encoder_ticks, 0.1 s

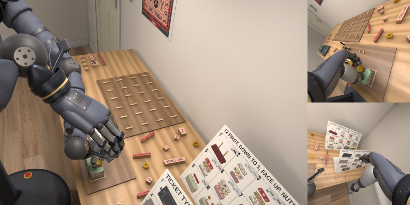R joints 72 44 -49 108 54 -98 47, 572 -215 466, 0 0 -100, 100 0 0, 96, tips 15 -12 123, 21 106 124, 4 106 125, -13 107 122, -28 104 102. L joints 52 -9 -88 52 37 -106 151, 485 -2 74, 0 0 -100, -9 -100 0, 30, tips 15 -24 124, 23 -69 125, 6 -70 125, -9 -40 66, -21 -39 59. Torso joints 849. Base. Camera 730 -554 882, -8 77 -64, 98 18 10
2863,2552,1496,3279,2667,937,2585,96,15,-12,123,21,106,124,4,106,125,-13,107,122,-28,104,102,2636,1950,1043,2639,2467,845,3761,30,15,-24,124,23,-69,125,6,-70,125,-9,-40,66,-21,-39,59,849,0,0,2048

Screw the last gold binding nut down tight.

2862,2552,1496,3279,2667,937,2585,96,15,-12,123,21,106,124,4,106,125,-13,107,122,-28,104,102,2636,1948,1042,2636,2464,845,3761,31,15,-25,124,23,-69,125,6,-69,125,-9,-40,66,-21,-38,59,849,0,0,2048
